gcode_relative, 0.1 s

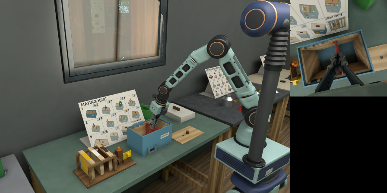R 500 253 125, 32 5 -95, 15 -99 0, 3. Base. Camera -510 954 760, 79 -50 -34, -53 -85 1

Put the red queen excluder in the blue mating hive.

G91 G1 X0.7 Y0.0 Z-0.5 A-0.3 B-0.1 C-0.2 S0.4
